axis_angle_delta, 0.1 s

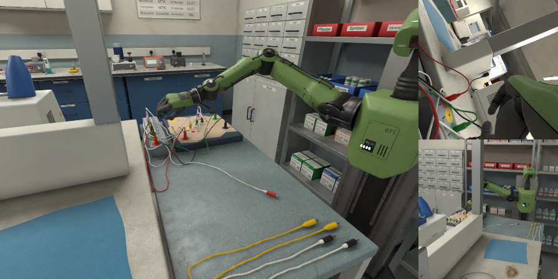R 624 -535 120, 56 -45 -70, 83 28 48, 5, tips 18 32 106, 18 62 108, 6 43 74, -10 41 66. Base. Camera 888 203 411, -49 -75 -45, -84 55 1

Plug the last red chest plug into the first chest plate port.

position: -0.8 2.0 0.4; rotation: 0.90 -0.15 0.40 10.0; gripper: 0.5; thumb: 0.0 0.0 0.0; index: 0.0 0.0 0.0; middle: 0.0 0.0 0.0; ring: 0.0 0.1 -0.1
base: 0.0 0.0 0.0
